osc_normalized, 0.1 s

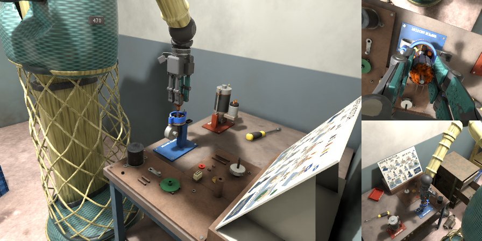R 500 123 210, 0 1 -100, -1 100 1, 32. Base. Camera 1003 -466 490, -57 69 -43, 75 66 6

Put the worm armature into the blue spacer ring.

[0.000, 0.000, -0.062, 0.000, 0.000, 0.000, 1.00, 0.000, 0.000, 0.000]
